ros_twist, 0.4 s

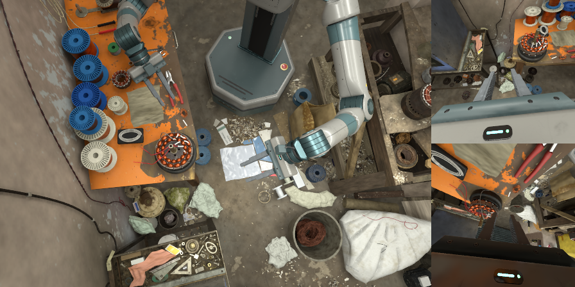R 642 -89 880, 27 64 -72, -93 35 -4, 37. L 732 315 929, 55 -46 -70, -65 -76 -1, 45. Camera 892 283 1897, -19 -12 -97, -52 85 0

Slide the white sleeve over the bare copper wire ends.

right_twist: {linear: {x: 0.008, y: 0.093, z: -0.176}, angular: {x: -0.17, y: 0.12, z: -0.10}}
right_gripper: {position: 0.028}
left_twist: {linear: {x: 0.153, y: -0.125, z: -0.082}, angular: {x: 0.31, y: 0.40, z: 0.01}}
left_gripper: {position: 0.030}
